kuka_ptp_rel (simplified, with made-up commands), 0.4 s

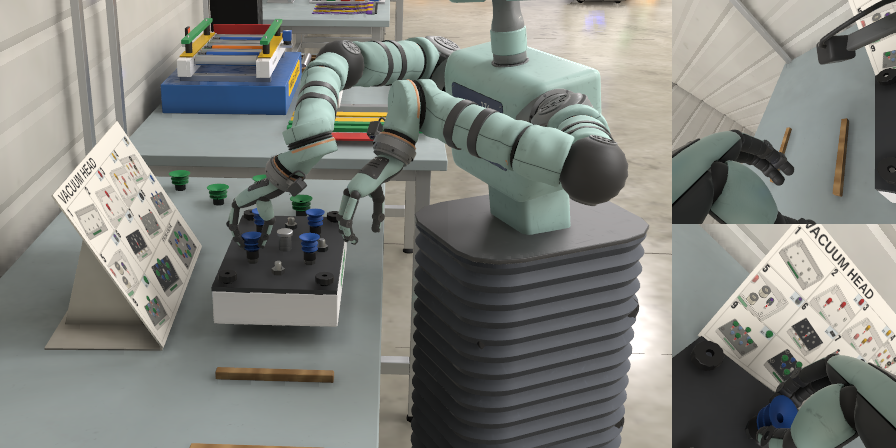R joints 117 4 -101 50 -127 100 -104, 584 91 143, 1 0 -100, 81 -58 0, 19, tips 14 24 104, 20 55 105, 5 56 104. L joints 71 83 -43 128 104 -117 123, 471 291 218, 0 0 -100, -91 -41 0, 43, tips 13 -11 104, 20 -67 105, 5 -67 105. Torso joints 217. Base. Camera 1005 1497 750, -35 -86 -37, -93 38 0

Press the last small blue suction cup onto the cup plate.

R: PTP_REL {A1 1.50, A2 0.90, A3 0.23, A4 1.04, A5 0.58, A6 0.90, A7 -0.55}
R: GRIP(3.9)
L: PTP_REL {A1 0.07, A2 0.29, A3 0.07, A4 0.42, A5 0.21, A6 -0.04, A7 0.26}
L: GRIP(43.0)
